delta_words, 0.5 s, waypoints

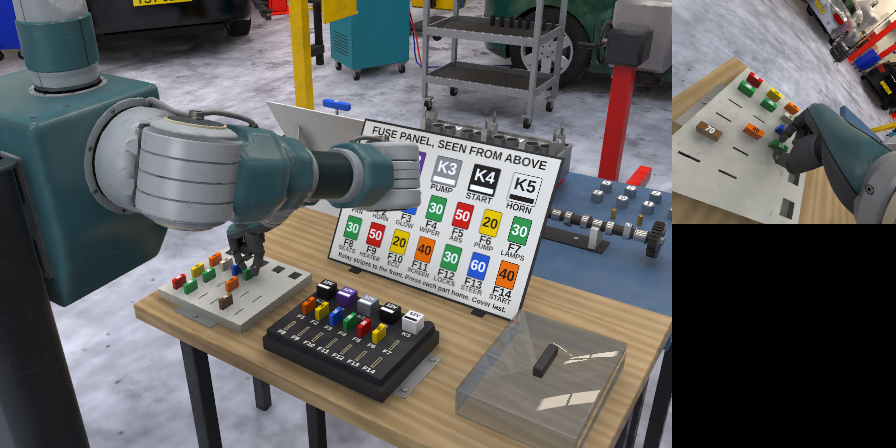R -203 714 1180, -1 100 1, -81 -1 59, 6, tips 15 32 124, 15 62 125, 7 44 74, -10 40 66, -21 39 60. Base. Camera 1610, -2 47 88, 100 4 0

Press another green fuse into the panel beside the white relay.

R down 1 near 1 close 5t499505500i501495500m500500500r500500500l500500500 B500500500
